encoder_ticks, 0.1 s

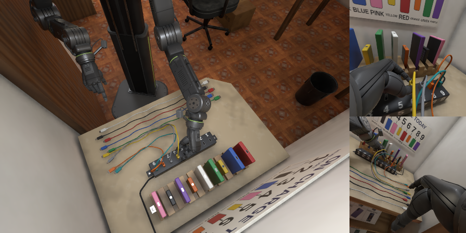R joints 7 10 -51 113 -9 -60 35, 407 81 142, 18 24 -96, 88 39 26, 60, tips 13 -11 103, 13 88 104, 5 36 63, -9 33 56, -18 33 50. L joints 18 13 29 63 49 -42 2, 594 402 73, 48 -56 -68, -76 -64 -1, 4, tips 12 -28 105, 13 -52 106, 5 -37 56, -8 -35 50, -18 -34 45. Torso joints 937. Base. Camera 763 405 759, -42 -6 -90, -16 99 1
2127,2158,1466,3331,1950,1361,2448,60,13,-11,103,13,88,104,5,36,63,-9,33,56,-18,33,50,2251,2194,2376,2759,2601,1565,2067,4,12,-28,105,13,-52,106,5,-37,56,-8,-35,50,-18,-34,45,937,0,0,2048

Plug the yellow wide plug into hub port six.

2127,2158,1466,3332,1950,1361,2448,60,13,-10,103,13,89,104,6,37,63,-9,34,56,-18,33,50,2247,2184,2379,2765,2571,1580,2093,0,13,-36,103,14,-45,104,5,-37,55,-8,-35,49,-18,-34,45,937,0,0,2048
